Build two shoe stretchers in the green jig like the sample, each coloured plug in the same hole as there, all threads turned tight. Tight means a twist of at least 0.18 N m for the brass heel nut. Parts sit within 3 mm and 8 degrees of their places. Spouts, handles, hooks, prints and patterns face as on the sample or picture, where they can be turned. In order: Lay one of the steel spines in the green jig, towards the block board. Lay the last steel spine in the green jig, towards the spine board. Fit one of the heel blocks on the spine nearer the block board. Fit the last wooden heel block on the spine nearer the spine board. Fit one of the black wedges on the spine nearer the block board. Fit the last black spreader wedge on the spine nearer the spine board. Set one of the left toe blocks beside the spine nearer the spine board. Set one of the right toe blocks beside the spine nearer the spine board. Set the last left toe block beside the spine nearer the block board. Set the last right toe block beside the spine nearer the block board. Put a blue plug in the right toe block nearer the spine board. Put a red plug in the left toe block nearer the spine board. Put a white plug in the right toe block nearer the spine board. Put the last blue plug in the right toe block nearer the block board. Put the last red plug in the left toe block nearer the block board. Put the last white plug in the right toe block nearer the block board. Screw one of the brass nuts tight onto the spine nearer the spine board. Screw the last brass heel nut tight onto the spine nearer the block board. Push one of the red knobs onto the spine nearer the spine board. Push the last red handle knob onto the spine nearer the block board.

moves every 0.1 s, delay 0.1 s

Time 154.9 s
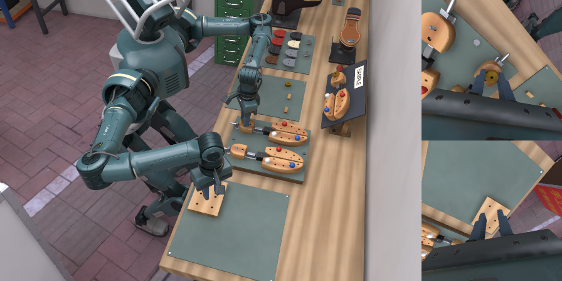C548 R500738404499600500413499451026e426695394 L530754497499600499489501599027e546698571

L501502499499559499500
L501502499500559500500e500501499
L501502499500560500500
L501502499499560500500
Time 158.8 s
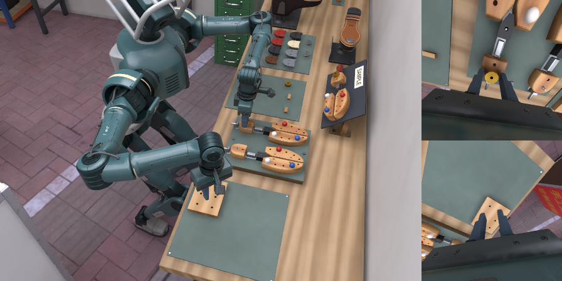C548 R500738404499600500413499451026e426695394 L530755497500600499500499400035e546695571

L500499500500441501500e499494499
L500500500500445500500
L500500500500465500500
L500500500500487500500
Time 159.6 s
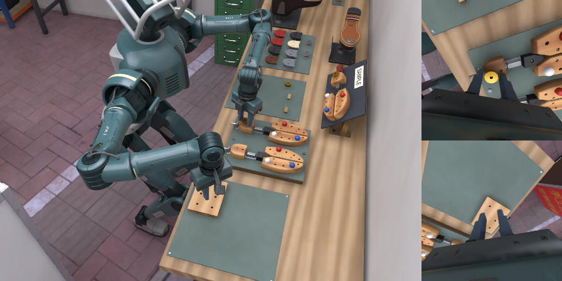C548 R500738404499600500413499451026e426695394 L530755497500600499568500427033e545694571

L500500500500507500500
L500500500500527500500
L501500500500548500500e500501499
L500500500500558500500
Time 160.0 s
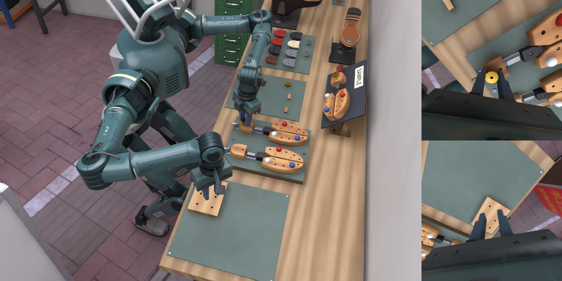C548 R500738404499600500413499451026e426695394 L530755497500600499546500411025e545694571

L500500500500559500500
L500500500500559500500
L500500500500559500500e500502500
L500500500500559500500
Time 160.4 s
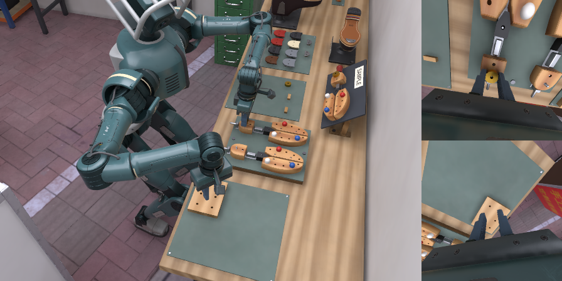C548 R500738404499600500413499451026e426695394 L530755497500600499461499408025e546696571

L500500500500560500500
L500500500500559500500
L500500500500559500500e500501500
L500500500500559500500
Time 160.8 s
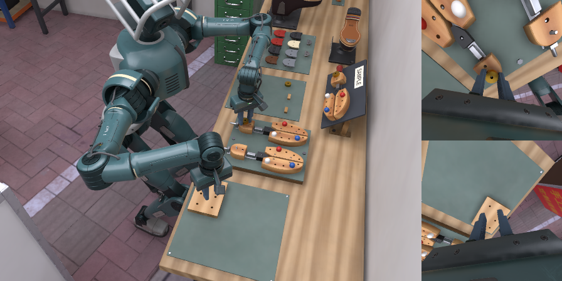C548 R500738404499600500413499451026e426695394 L530755497500600499404500471025e546698571

L501500500500560500500
L501500500500560500500e501503502
L501500500500559500500
L501501500500559500500
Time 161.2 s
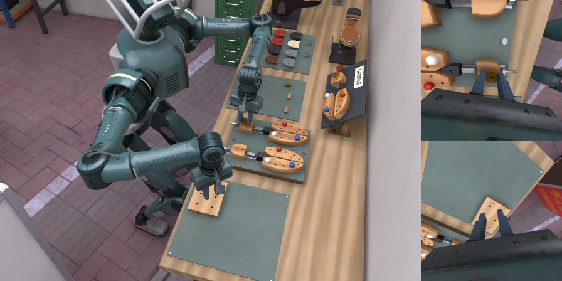C548 R500738404499600500413499451026e426694394 L530755497500600499423500564025e546699571

L501500500500559500500e500500501
L501500500500559500500
L501501499500560500500
L501501499499560500500
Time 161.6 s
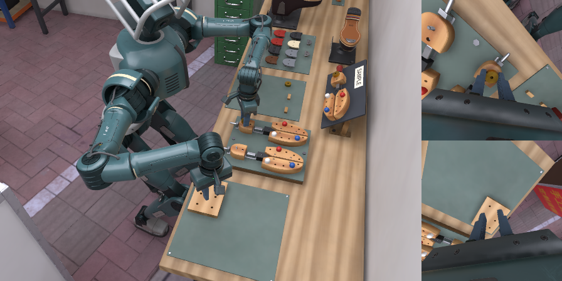C548 R500738404499600500413499451026e426695394 L530755497500600499501501600025e546700571

L501501500500559500500e500501500
L501501500500559500500
L501501500500559500500
L501501500500559500500
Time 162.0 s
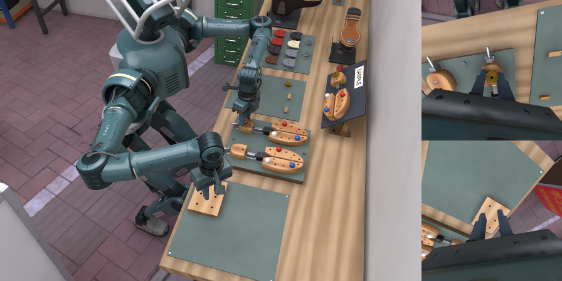C548 R500738404499600500413499451026e426694394 L530755497500600499570501572025e546700571

L501501499500556500500e500499500
L501501499500536500500
hold
hold
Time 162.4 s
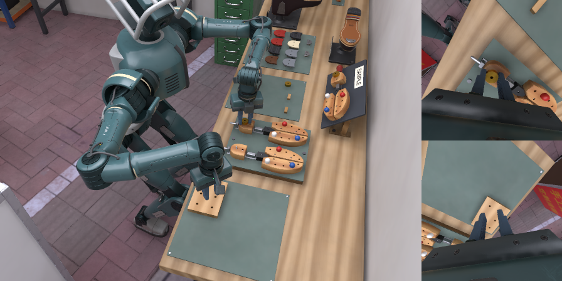C548 R500738404499600500413499451026e426695394 L530755497500600500599500515025e546701571

hold
L500500500500500500500
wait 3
L500500500500498500510
L501500499500492500500
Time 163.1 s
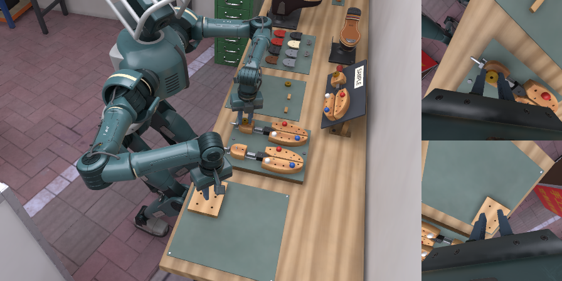C548 R500738404499600500413499451026e426695394 L530755497500600500599500515026e546701571

L501501499500472500500
L500501500500452500500
L499500500500443500500e500499500
L499499500500442500500
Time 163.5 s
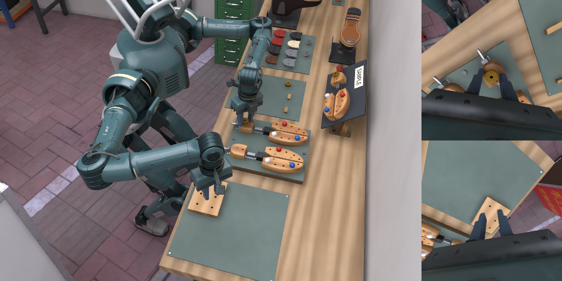C548 R500738404499600500413499451026e426695394 L530755497500600499573501569035e546701571

L500500500500441500500e500496501
L500500500500440500500
L500500500500441500500
L500500500500441500500e500497501
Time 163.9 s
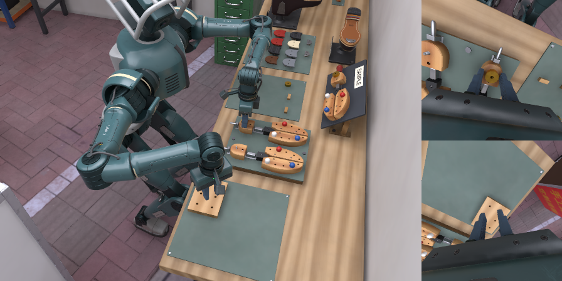C548 R500738404499600500413499451026e426694394 L530755497500600499504501600035e546700571

L500500500500441500500
L500499500500441500500
L500499500500441500500e500497501
L501500500500441500500
